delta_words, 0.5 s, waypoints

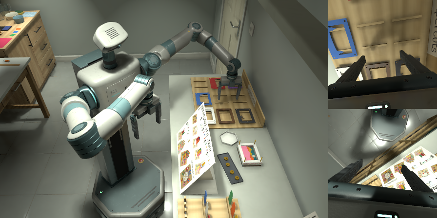R -98 891 862, 0 100 0, 71 0 71, 128. L 410 1148 1388, 0 100 0, 100 0 1, 113. Base. Camera 1227, -2 67 75, 100 3 0

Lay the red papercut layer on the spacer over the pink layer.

R right 0 L left 23 down 15 away 214 tipaway 0 B500500500
